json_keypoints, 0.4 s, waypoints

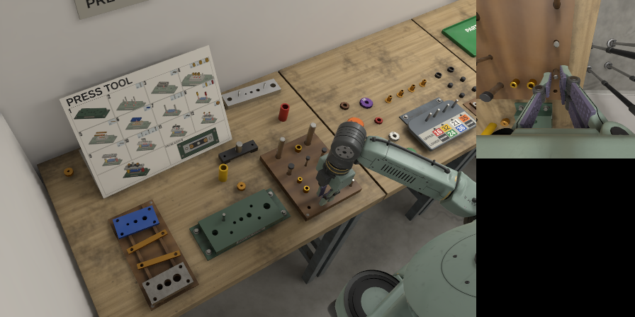R 508 -222 914, 0 0 -100, -99 16 0, 15. Base. Camera 250 397 1931, 40 -41 -82, -65 -76 6
{"arm": {"points": [508.0, -222.2, 1033.6, 525.1, -224.9, 913.6, 490.8, -219.5, 913.6]}, "base": [0.0, 0.0, 0.000]}

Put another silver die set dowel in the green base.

{"arm": {"points": [508.3, -222.4, 1033.9, 518.0, -224.2, 913.9, 498.3, -221.0, 913.9]}}
